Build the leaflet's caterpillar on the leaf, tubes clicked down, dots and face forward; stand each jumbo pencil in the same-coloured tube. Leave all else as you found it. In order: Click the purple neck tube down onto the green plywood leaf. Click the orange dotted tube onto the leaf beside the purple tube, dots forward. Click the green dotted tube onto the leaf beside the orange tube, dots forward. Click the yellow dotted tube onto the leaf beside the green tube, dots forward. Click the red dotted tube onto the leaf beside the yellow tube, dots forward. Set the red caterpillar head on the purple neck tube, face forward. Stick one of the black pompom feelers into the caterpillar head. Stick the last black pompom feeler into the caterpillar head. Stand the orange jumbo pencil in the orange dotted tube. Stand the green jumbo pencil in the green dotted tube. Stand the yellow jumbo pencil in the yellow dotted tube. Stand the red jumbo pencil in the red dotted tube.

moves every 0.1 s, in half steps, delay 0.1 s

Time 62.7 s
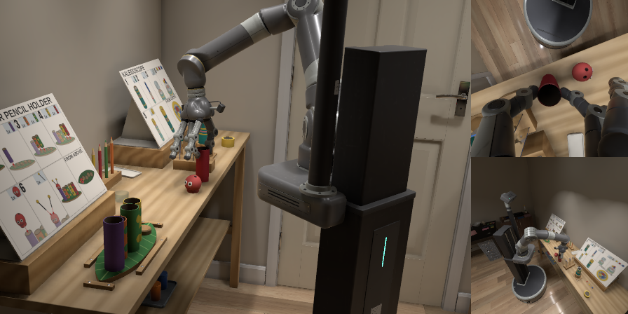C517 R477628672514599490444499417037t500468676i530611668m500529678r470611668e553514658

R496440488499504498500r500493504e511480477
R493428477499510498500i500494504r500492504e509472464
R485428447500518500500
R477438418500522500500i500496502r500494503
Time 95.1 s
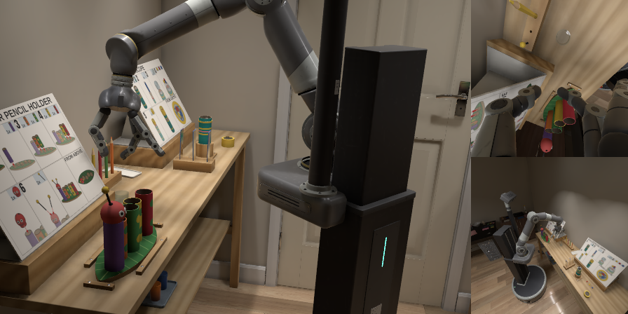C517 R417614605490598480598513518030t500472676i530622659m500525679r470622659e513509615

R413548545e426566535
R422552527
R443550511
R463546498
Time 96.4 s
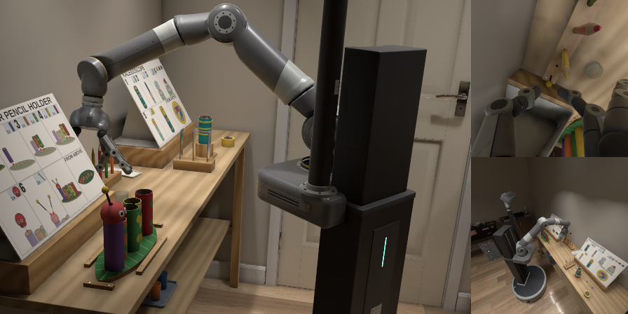C517 R396629613490598480597514518030t500472676i530622659m500525679r470622659e495526621

hold
R500500500
hold
R499506498
R498520496
R497530495
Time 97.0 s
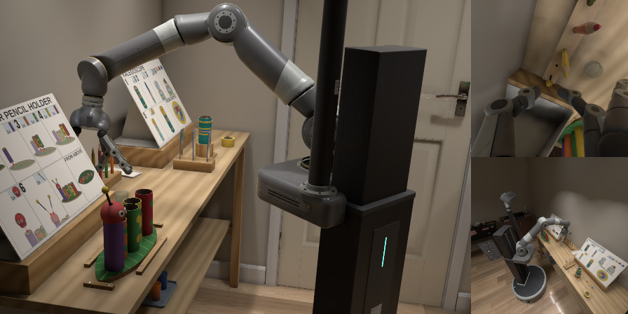C517 R396630613490598480597514518030t500472676i530622659m500525679r470622659e495527621

R497532495
R497528495t500505500i500502498m500494500r500502498
R499522494
R498516496t500505500m500494500
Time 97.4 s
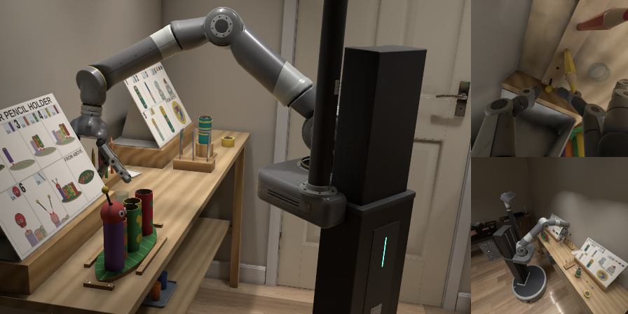C517 R395637611490598480597514518026t500474676i530622660m500523679r470622660e492529621

R499512498t500505500i500503497m500494499r500503497
R500506500t500505500m500494499
Rt500505500m500494500
Rt500502500m500499500
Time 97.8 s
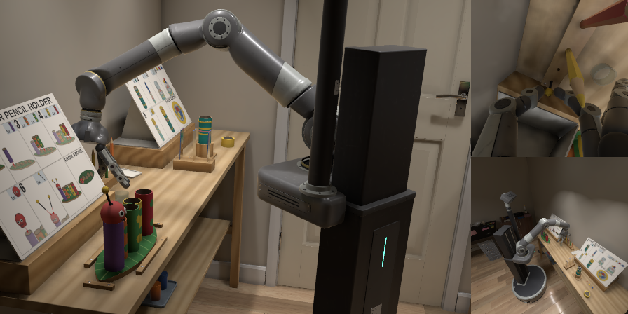C517 R395639611490598480597514518014t500479676i530621660m500517678r470621660e492530620

R500500500t500502499i500503497m500496498r500503497
Rt500505498i500500499m500491496r500500499
Rt500507497i500496504m500487495r500496503
Ri500493505m500489495r500493505
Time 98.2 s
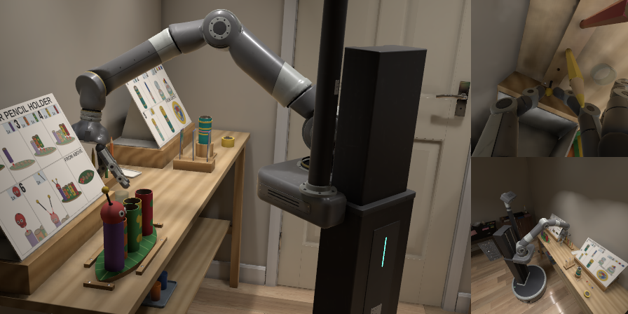C517 R395639611490598480597514518012t500480676i530619662m500516678r470618663e492530620

R501496502t500508497i500493505m500488495r500494504
R501488502i500492505r500497502
R500476500i500492505m500489496r500499500
R502464499i500492505
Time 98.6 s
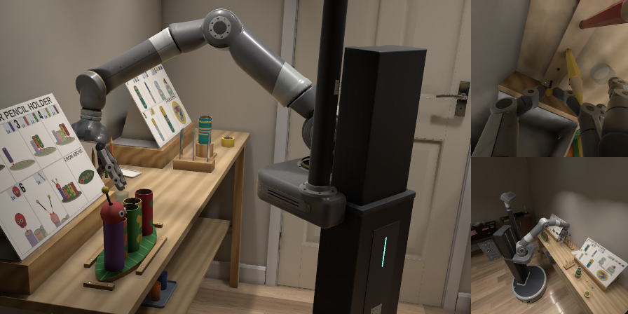C517 R395637611490598480597514518011t500480676i530610668m500515678r470606671e493529620

R504448498i500492505
R506428499499496503500i500493504
R521412497496490504500
R540402491494486505500e558448509
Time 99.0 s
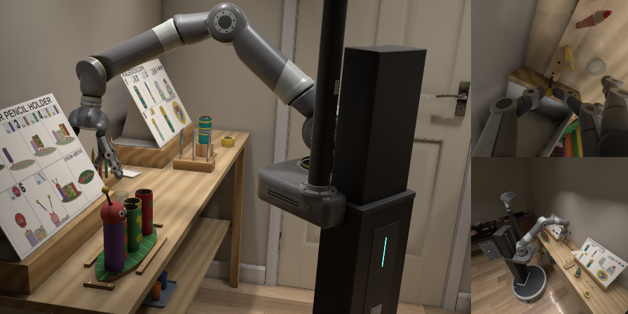C517 R396624611489597480597516520011t500481675i530601674m500515678r470602674e499522619

R556404481494484505500i500497501r500506496
R569414473492484506500
R578426459490482507500
R583436452489480505500i500497501
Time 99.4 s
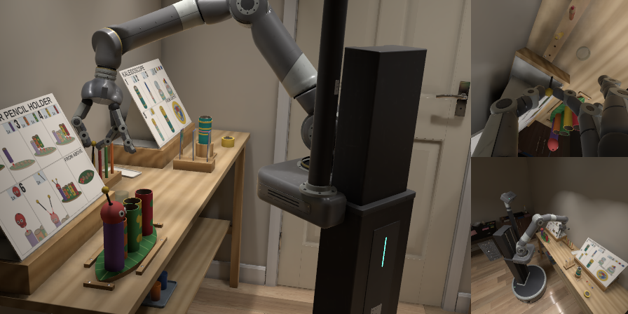C517 R410604606486595473593522530011t500481675i530597675m500515678r470603674e517508619

R582446439489480505500
R578456428489478505500
R571462418489478505500
R559468408488478504500
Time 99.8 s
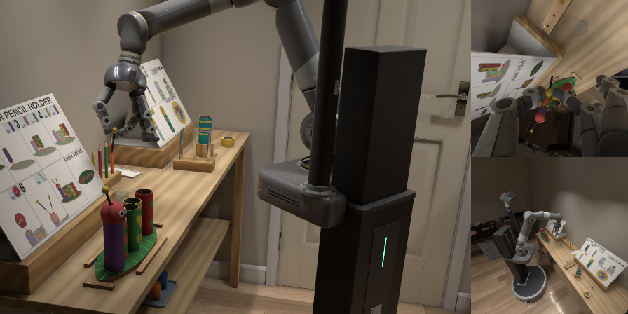C517 R427592592485592464586530542011t500481675i530595676m500515678r470603673e534499612

R549474400488478504500
R538480392488478504500
R528484390488480504500
R520488387487480502500
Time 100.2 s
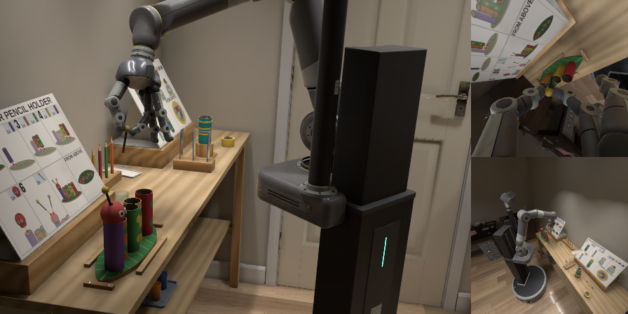C517 R437587569488588455577537552011t500481675i530595676m500515678r470603673e540496606

R515494386487482502500
R510504386488484504500
R507514392490484503500
R502526405492486502500
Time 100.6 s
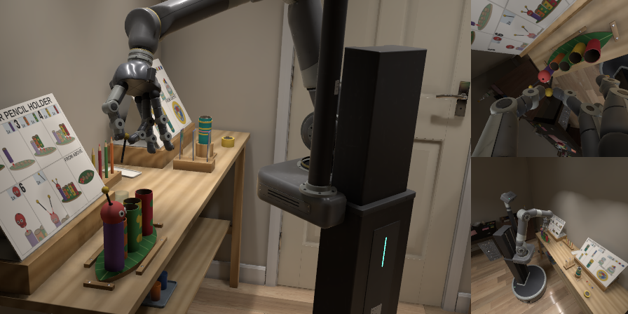C517 R441587544493584447568543559011t500481675i530595676m500515678r470603673e535497604

R499534425492492502500
R499538449495496503500e468512507
R500530473
R498516492
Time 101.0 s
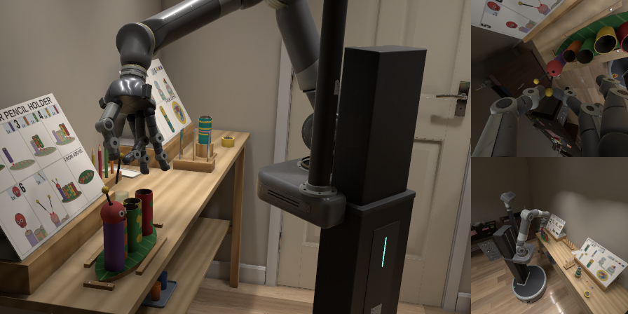C517 R441594529496582443564546562011t500481675i530595676m500515678r470603673e527500605

R500504500
hold
hold
hold
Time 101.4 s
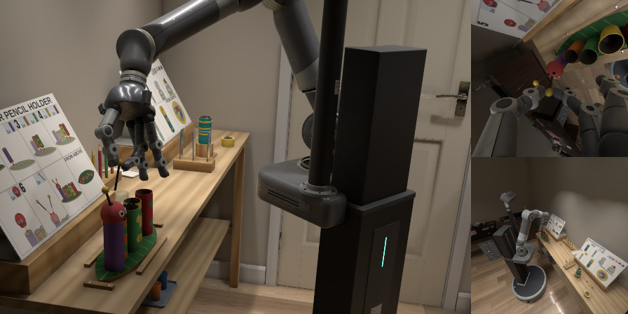C517 R441595528496582443564546561011t500481675i530595676m500515678r470603673e527500605

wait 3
R499508498502500499500
R499516494504498498500
R498518492504498498500
R499516494504500498500
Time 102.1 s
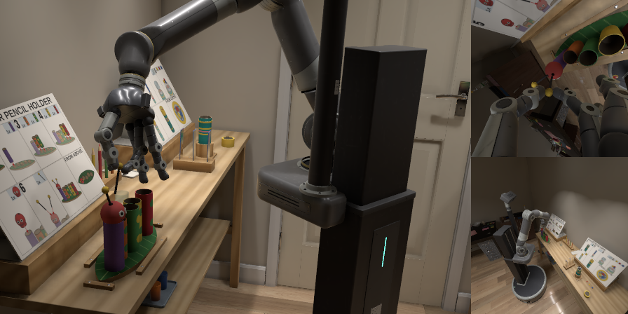C517 R441598527497583444564544563011t500481675i530595676m500515678r470603673e525501605

R499514494
R499512494
R498512496
R498512496
